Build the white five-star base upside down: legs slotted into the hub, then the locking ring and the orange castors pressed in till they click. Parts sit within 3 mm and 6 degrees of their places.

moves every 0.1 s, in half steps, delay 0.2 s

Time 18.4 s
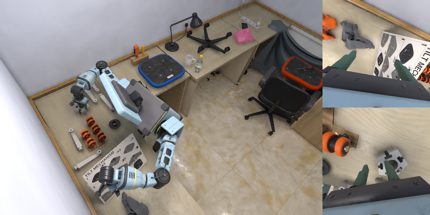C553 R356871517499600500404499527046e392820587 L445825343500600500426500568110e513803351

R506500377497460499500
R506500377498460501500
R506500377500458500500
R506500377500458500500e442490385
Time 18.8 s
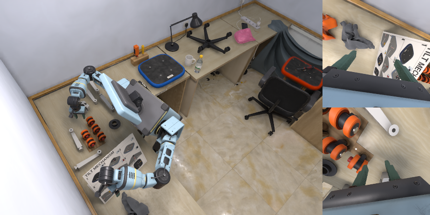C553 R357870490500600500400500496049e372818568 L444825343500600500426500568110e513803351

R507502379498460501500e455488384
R507502381498460501500
R505506393499464498500
R504512406498468501500
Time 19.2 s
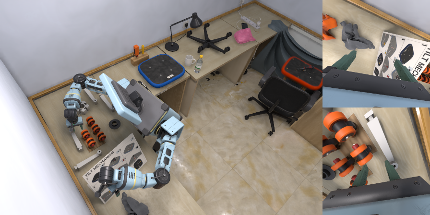C553 R358870463500600500406500465049e358816542 L444825343500600500426500568110e513803351

R503522430498476501500
R502528450498484501500
R502528471498492501500
R500520489500496500500
